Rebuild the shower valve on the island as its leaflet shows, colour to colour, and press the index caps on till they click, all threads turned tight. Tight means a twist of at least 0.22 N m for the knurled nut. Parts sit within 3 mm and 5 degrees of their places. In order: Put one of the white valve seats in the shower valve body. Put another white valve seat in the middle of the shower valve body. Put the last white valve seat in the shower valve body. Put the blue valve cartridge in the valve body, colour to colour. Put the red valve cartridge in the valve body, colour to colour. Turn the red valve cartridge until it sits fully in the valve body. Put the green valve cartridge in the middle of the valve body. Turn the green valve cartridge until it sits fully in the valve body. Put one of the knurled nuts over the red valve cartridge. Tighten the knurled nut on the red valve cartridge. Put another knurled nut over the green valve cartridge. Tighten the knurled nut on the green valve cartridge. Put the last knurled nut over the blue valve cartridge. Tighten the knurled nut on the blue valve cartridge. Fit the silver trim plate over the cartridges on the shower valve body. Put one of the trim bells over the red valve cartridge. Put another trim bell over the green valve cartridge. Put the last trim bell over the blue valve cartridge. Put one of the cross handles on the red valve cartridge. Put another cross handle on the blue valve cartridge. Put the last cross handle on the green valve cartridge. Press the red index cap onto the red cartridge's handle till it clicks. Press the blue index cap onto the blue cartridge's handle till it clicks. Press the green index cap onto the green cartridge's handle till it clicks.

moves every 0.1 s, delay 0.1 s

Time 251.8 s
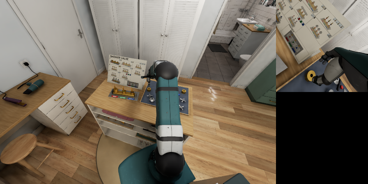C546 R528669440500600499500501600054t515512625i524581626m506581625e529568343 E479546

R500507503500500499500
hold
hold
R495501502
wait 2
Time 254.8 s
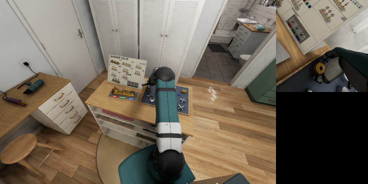C546 R528686439500600500500500600041t515519625i524575626m506575625e529578349 E479546

Rt500504500i500494500m500495500
Rt500504500i500494500m500495500
Rt500501500i499499500m500499500
Rt500506499i499497499m500498499
Rt501512497i499495498m500496498
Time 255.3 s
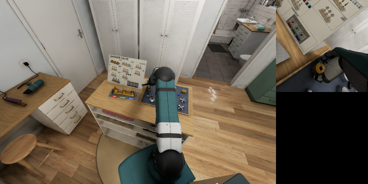C546 R528686439500600500500500600035t515520625i524570626m506571626e529578349 E479546

Rt501514497i499494498m500495498
Rm500495498
R496494502t501513497i499492498m500493498
R495482502i499492499
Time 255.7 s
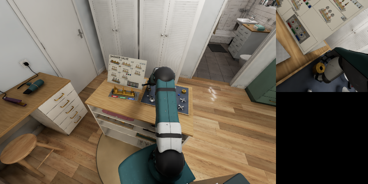C546 R528685439500600500500500600033t515522624i524570625m506571625e529577348 E479546

R489468501500499499500
R478456499500497499500
R463457496499495500500
R447467493499492500500
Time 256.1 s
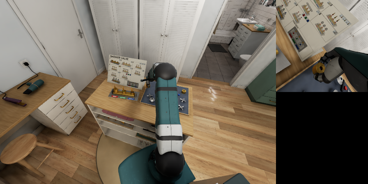C546 R520668438500600500495500600033t515522624i524570626m506571625e526567342 E479546

R437476491500490500500
R434480490500490500500
R433482489499490500500
R433482489499489500500
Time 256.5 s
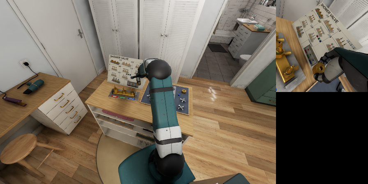C546 R491657432500600499478501598033t515522624i524570626m506571625e516562336 E479546

R433484489499489500500
R435486490500490500500
R445495492500492501500
R462507494500494500500
